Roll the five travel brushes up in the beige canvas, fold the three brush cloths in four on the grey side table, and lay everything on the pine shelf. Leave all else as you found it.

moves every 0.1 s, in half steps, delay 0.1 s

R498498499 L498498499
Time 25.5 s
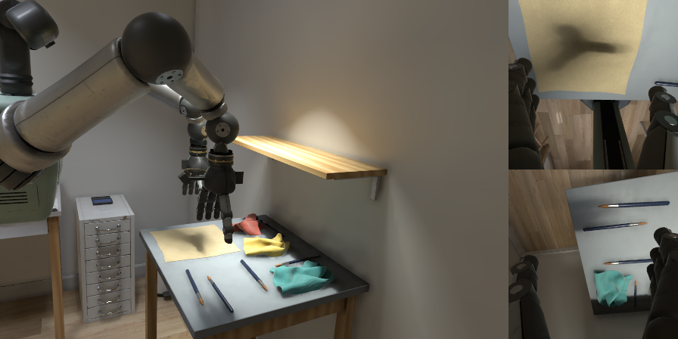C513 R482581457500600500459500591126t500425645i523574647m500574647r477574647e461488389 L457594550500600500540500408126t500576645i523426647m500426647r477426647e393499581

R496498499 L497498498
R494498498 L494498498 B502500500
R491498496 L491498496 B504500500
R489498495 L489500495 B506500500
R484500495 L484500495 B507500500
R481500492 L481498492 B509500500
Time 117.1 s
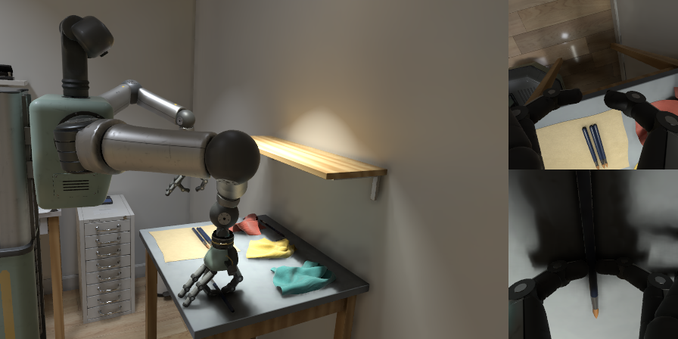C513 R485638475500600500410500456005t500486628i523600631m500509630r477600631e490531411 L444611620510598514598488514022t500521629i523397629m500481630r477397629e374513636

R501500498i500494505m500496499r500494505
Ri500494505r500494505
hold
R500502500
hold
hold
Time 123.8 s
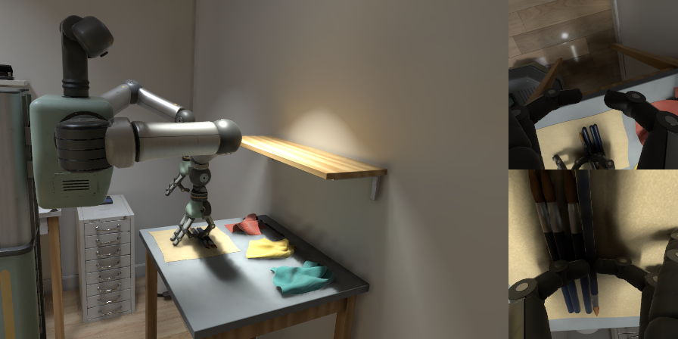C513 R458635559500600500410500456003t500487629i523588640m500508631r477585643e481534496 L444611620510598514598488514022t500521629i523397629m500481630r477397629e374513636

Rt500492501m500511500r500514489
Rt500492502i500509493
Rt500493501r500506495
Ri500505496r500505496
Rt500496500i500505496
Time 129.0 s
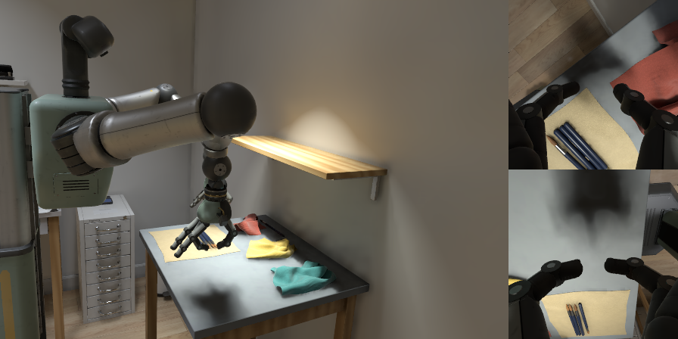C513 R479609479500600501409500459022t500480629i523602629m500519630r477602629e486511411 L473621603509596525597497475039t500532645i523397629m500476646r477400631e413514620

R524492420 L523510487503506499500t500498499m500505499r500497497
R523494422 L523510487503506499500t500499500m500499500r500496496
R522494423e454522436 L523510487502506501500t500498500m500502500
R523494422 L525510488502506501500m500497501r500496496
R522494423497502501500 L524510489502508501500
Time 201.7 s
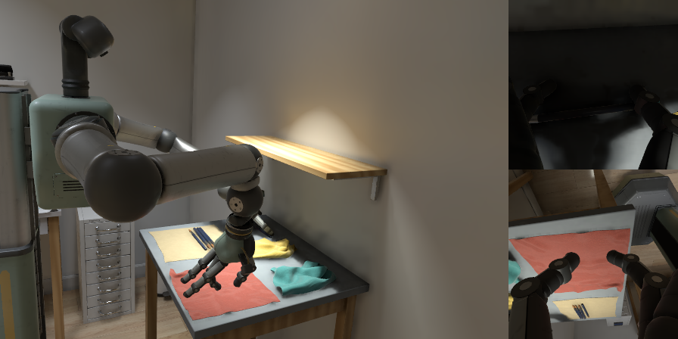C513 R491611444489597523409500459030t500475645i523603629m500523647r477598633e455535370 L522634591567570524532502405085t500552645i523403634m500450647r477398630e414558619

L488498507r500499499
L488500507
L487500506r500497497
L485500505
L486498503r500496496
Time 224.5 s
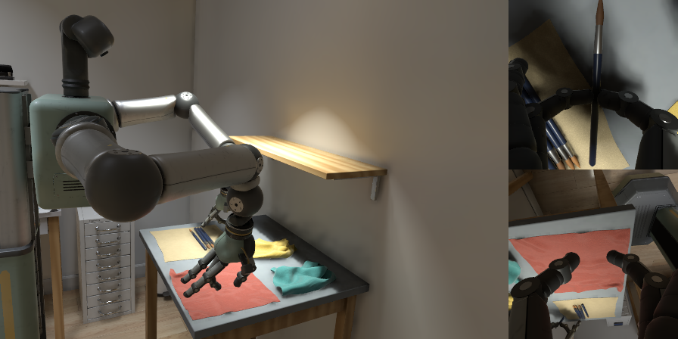C513 R491611445489597523409500459030t500475645i523603629m500523647r477598633e455535370 L484629577500594533599504489003t500514629i523422645m500493630r477411640e438519593

L471486479504478498500e507486478
L471488479504478498500e508480474
L472488481504478498500e507476471
L470490480504478498500e506476468
L469494477504480501500e509490472
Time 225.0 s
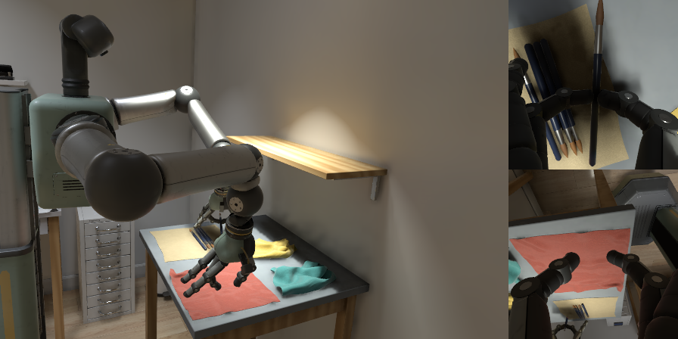C513 R491611444489597523409500459030t500475645i523603629m500523647r477598633e455534370 L476625571495593537599502510003t500514629i523422645m500493630r477411640e439514587

L466500475503480502500e510504478
L466506475502480504500e511506476
L466512475503482507500e512502467
L468514476502484508500e513508470
L469516475500484507500e512516479
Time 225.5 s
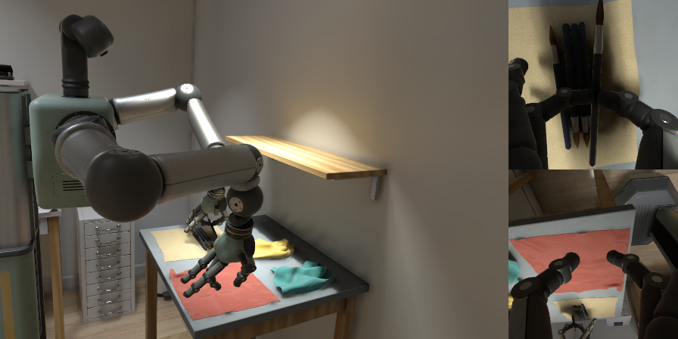C513 R491611445489597523409500459030t500475645i523603629m500523647r477598633e455534370 L467626565485591538596503529003t500514629i523422645m500493630r477411640e442512580

L471514479501486506500e509520489
L473514482501486506500e508520491
L480510487499490504500e506510487
L485506490501494503500e504502486
L489502495e503500488
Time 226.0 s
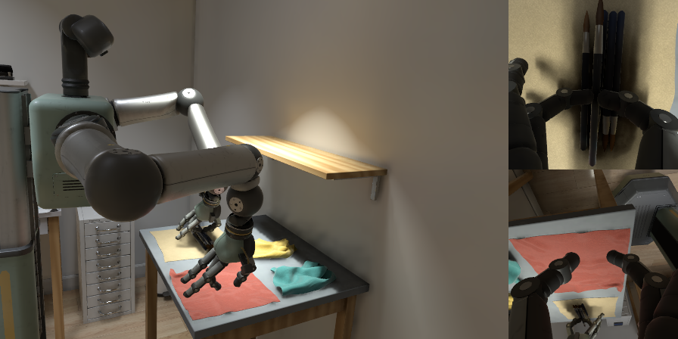C513 R491611445489597523409500459030t500475645i523603629m500523647r477598633e455534370 L460630559475590536591508541003t500514629i523422645m500493630r477411640e444516576

L494500498500498500500
hold
hold
hold
L499502502
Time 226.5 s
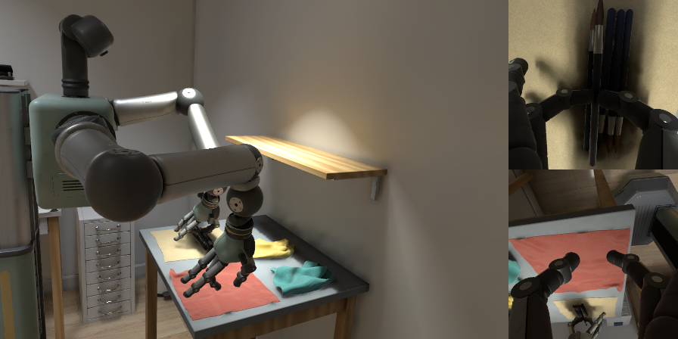C513 R491611444489597523409500459030t500475645i523603629m500523647r477598633e455534370 L459631558474590536590509542003t500514629i523422645m500493630r477411640e444516575

L499506502
L497510501
L497510501
L497508501
L499508502
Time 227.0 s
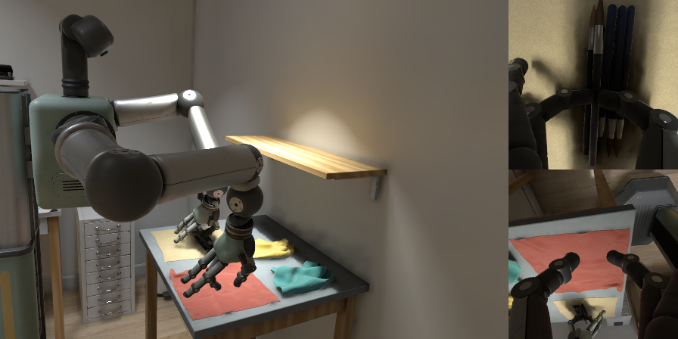C513 R491611444489597523409500459030t500475645i523603629m500523647r477598633e455534370 L460633558474590536590509542003t500514629i523422645m500493630r477411640e444517575

L499508502
L497508501
hold
hold
hold
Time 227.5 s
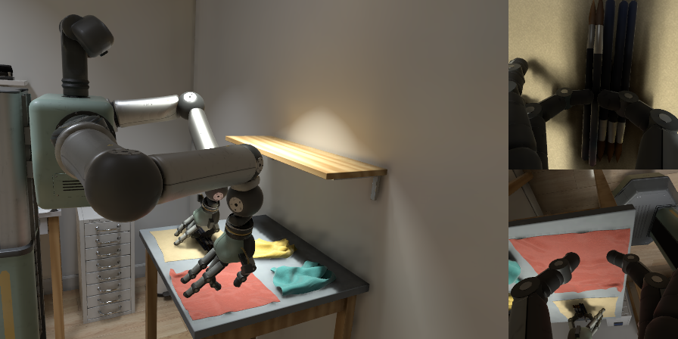C513 R491611444489597523409500459030t500475645i523603629m500523647r477598633e455534370 L460635558474590536590509542003t500514629i523422645m500493630r477411640e445519574

Lt500498499m500503498
Lt500500499m500501500
Lt500501500m500499500
hold
Lt500502500m500498500
Lt500504500i500489494m500493500r500494496
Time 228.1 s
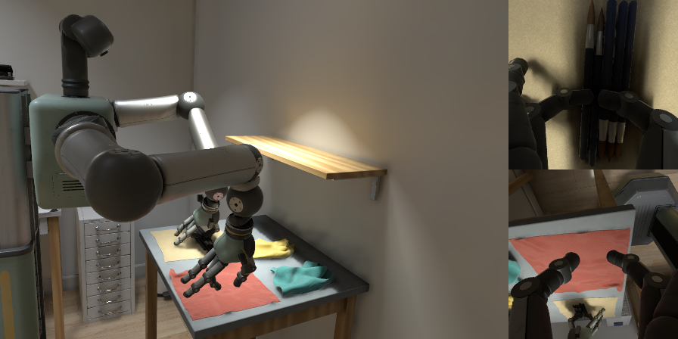C513 R491611444489597523409500459030t500475645i523603629m500523647r477598633e455534370 L460635558474590536590509542004t500514629i523422645m500492631r477411640e445519574

Lt500506500i500485491m500491500r500490493
Li500484491r500490492
Lt500502500i500485490r500492493
Li500489492r500493494
Li500493494
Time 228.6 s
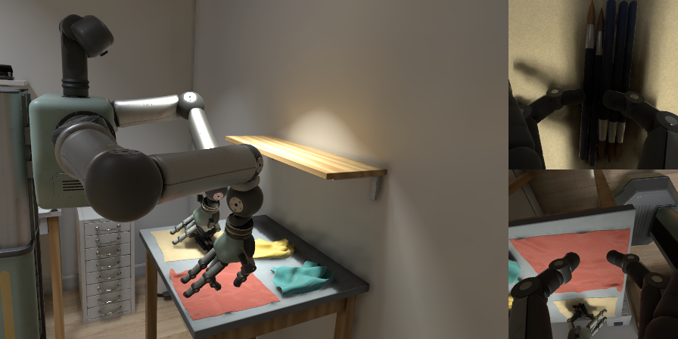C513 R491611444489597523409500459030t500475645i523603629m500523647r477598633e455534370 L460635558474590536590509542018t500519628i523403634m500484631r477404635e445519574

hold
Li500497497
Li500497497
Li500496497r500498498
hold
Li500497497
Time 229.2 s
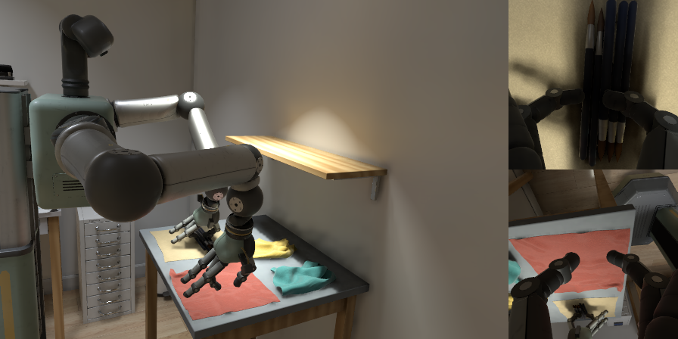C513 R491611444489597523409500459030t500475645i523603629m500523647r477598633e455534370 L460635558474590536590509542018t500519628i523399631m500483631r477399631e445519574

Li500499499r500497498
hold
Lr500498498
hold
L497492501
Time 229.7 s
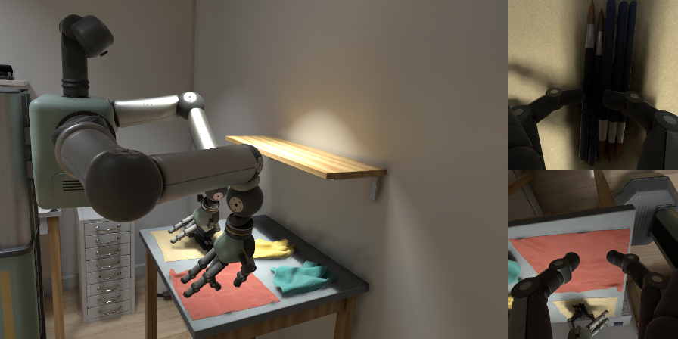C513 R491611444489597523409500459030t500475645i523603629m500523647r477598633e455534370 L460635558474590536590509542018t500519629i523397629m500483631r477397629e445519574

L499480502
L498466506498500499500
L497458515493500496500
L497460529488500492500
L499468542483498489500
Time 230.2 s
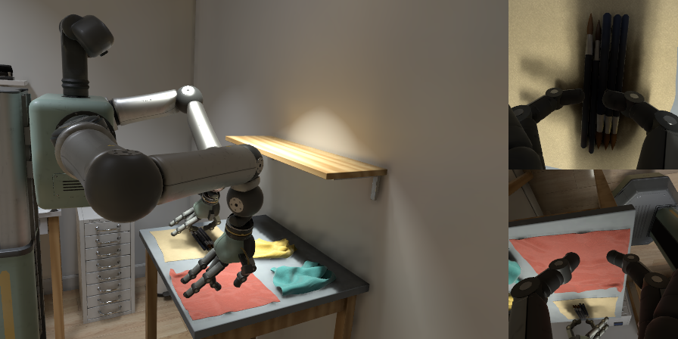C513 R491611444489597523409500459030t500475645i523603629m500523647r477598633e455534370 L460629560476591534590508542018t500519629i523397629m500483631r477397629e443514578

L500474548479498484500
L500478548479498484500
L500478548478500486500
L498478547478500486500e430502593
L498478547479498484500e425510589
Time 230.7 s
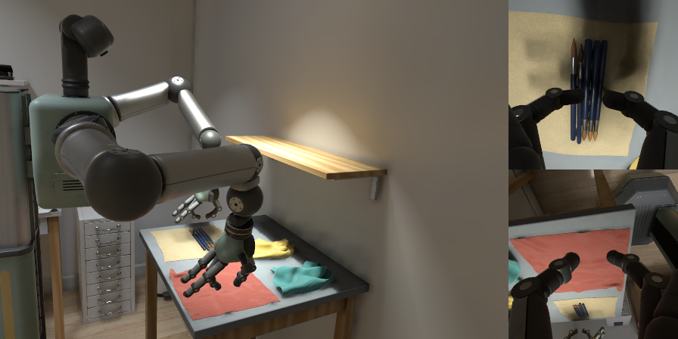C513 R491611444489597523409500459030t500475645i523603629m500523647r477598633e455534370 L461621573489598515591504541018t500519629i523397629m500483631r477397629e428507601

L499484542483498486500e432508570
L500486533486500488500
L500488526488500492500
L499492516493500496500
L497496508
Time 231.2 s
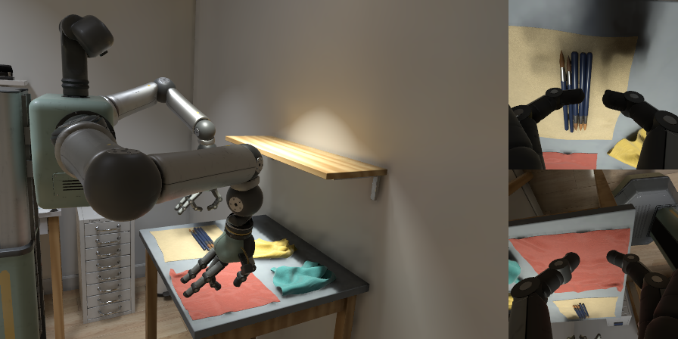C513 R491611445489597523409500459030t500475645i523603629m500523647r477598633e455534370 L461618581499600501591500542018t500519629i523397629m500483631r477397629e411508619

hold
hold
hold
Lt500506507i500504503m500493506r500504503
Lt500521516i500513510m500476516r500513510
Lt500543518i500522515m500456517r500522515
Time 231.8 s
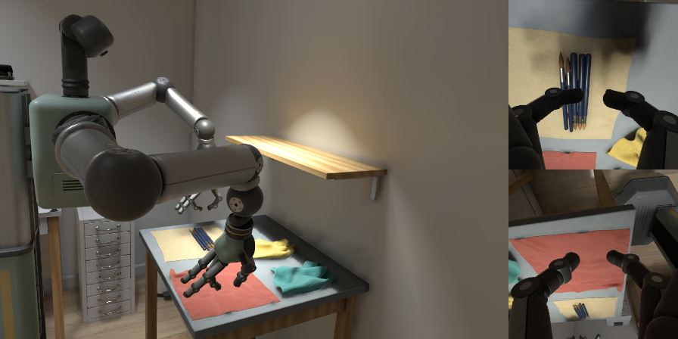C513 R491611444489597523409500459030t500475645i523603629m500523647r477598633e455534370 L461617582500600500591500542023t500521632i523399631m500480634r477399630e409508620

Lt500546512i500524515m500451510r500525515
L497500501498500499500t500540503i500519510
Lm500482498
L497498501t500512497m500493498
Li500501500
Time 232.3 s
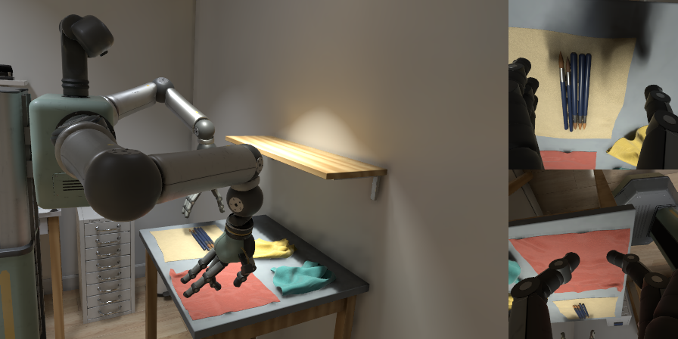C513 R491611444489597523409500459030t500475645i523603629m500523647r477598633e455534370 L461617582500600500591500542126t500573646i523426647m500428647r477425646e409508621

Rr500504497
Rt500493503i500496503m500507502r500501500
Rt500477505i500487509m500523504r500492505
Rt500463504i500481513m500536503r500484511
Rt500458499i500476514m500543498r500480512
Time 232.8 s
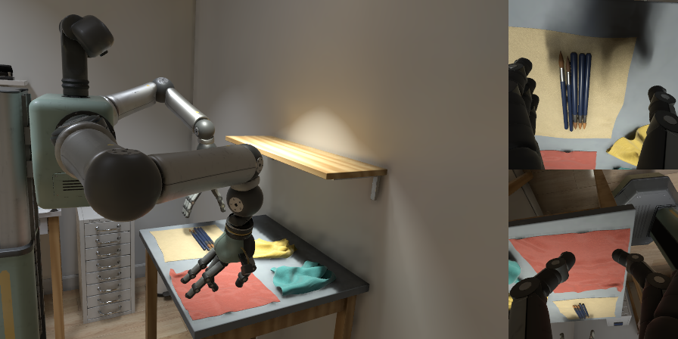C513 R491611444489597523409500459053t500465648i523595635m500535650r477594636e455534370 L461617582500600500591500542126t500575645i523426647m500426646r477426647e409508621

Rm500532496r500487507
Rr500495502
Rt500489496r500501498
Rr500504497
R498498503t500497498i500497500m500499499r500499498 Lt500498500i500502500m500502500r500502500
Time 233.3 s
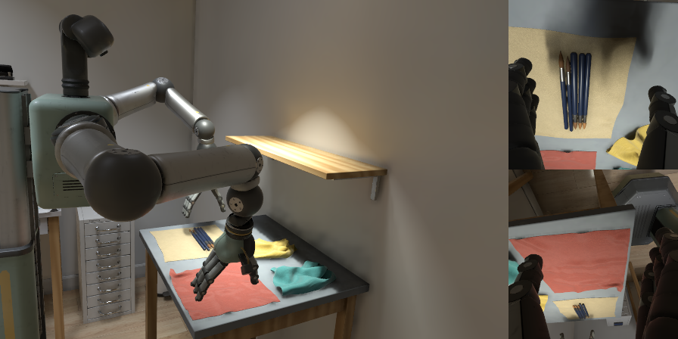C513 R491611444489597523409500459126t500429646i523575647m500573647r477573649e455534370 L461617582500600500591500542126t500576645i523426647m500426646r477426647e409508621

R496498514t500502499i500494500m500495500r500496498 L498500503t500495500i500505500m500506500r500506500
R496498528498500499500t500506500i500491500m500492500r500492498 Lt500492500i500508500m500509500r500509500
R495498544497500498500t500509500i500490500m500490500r500492498 L499502504499500502500t500490500i500510500m500510500r500510500
R494500556495500497500t500510500i500490500m500490500r500492499 L499502504497500501500t500490500i500511500m500510500r500510500
R494500561t500509499i500489499m500490499r500491499 L499502504t500491500i500511500m500510500r500510500
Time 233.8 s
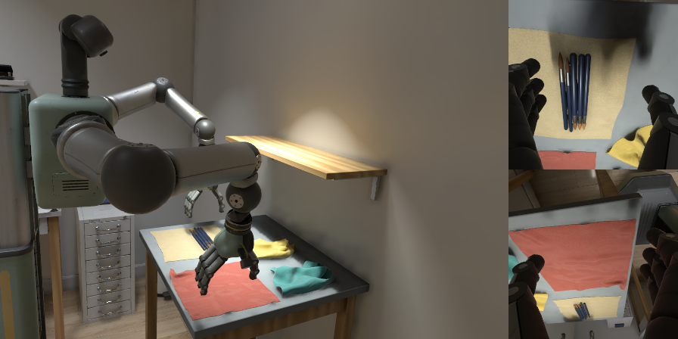C513 R491611451490597522409500459112t500434646i523564647m500564647r477564647e459532373 L461618582499600499591501542112t500567645i523436647m500436647r477436647e409509621

R492500559497500498500t500507499i500489499m500490499r500490499 L499502504497500501500t500493500i500511500m500511500r500510500
R490500558497500498500t500506500i500489500m500489500r500490500 L498502503t500494500i500511500m500511500r500510500
R492500559497500498500t500506500i500489500m500489500r500489500 L498502503t500494500i500511500m500511500r500510500
R493502558497500498500t500507500i500489500m500489500r500489500e548476555 L501502503498502499500t500493500i500511500m500511500r500510500
R495502559497500498500t500508500i500488500m500488500r500488500 L501502503t500492499i500511500m500512500r500510500
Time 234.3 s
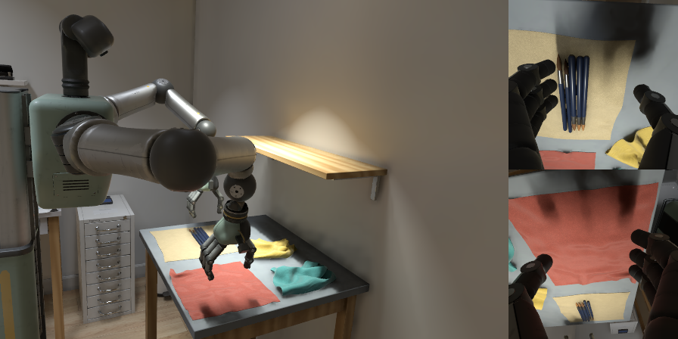C513 R489612467492598518409500459087t500443645i523548646m500548647r477549647e473527385 L462618583499600498591502542087t500557646i523452647m500452647r477451647e409509621

R493500558497500498500t500509500i500488500m500488500r500488500 L499502502497500501500t500491499i500511500m500512500r500511500
R493500558497500498500t500510500i500488500m500488500r500488500 L499502502t500491500i500512500m500512500r500511500
R493502558497500498500t500510500i500488500m500488500r500488500 L501502503t500490500i500512500m500512500r500511500
R493502558t500510500i500489500m500488500r500488500 L501502503t500490500i500512500m500512500r500512500
R492502559498500499500t500510500i500495500m500495500r500495500 L502502501t500490500i500505500m500505500r500511500
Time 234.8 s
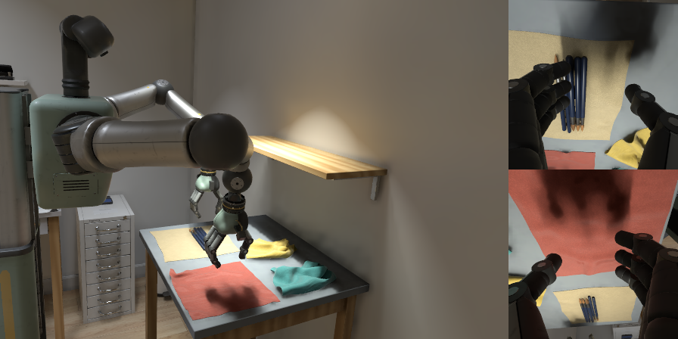C513 R488613483493599514409500459059t500455645i523531646m500531647r477532647e484523401 L462619584499600496591503541059t500545645i523468647m500469647r477466647e408510622

R493502558497500498500t500510500i500495500m500495500r500495500 L502502501t500490500i500505500m500505500r500506500
R491502557497500498500t500511500r500497500 L502502501t500489500r500504500
R492502559497500498500t500512500i500498500e524488573 Lt500488500
R492502559497500498500t500504499i500498500m500497500r500497500 L500500500t500498499i500502499m500502499r500503499
R492502559497500498500t500511497i500494499m500494499r500493499 L503502499t500496499i500504499m500503499r500504499
